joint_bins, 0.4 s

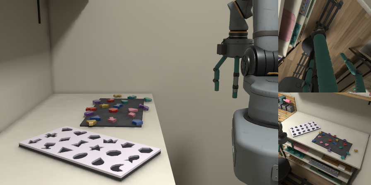R joints 83 -8 4 126 -16 59 -91, 145 -401 976, 0 0 -100, 0 -100 0, 128. Torso joints 731. Base. Camera 187 696 1197, 27 -94 -20, -96 -28 0

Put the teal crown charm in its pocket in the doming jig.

128 128 127 129 128 128 128 255 128 153 47 128
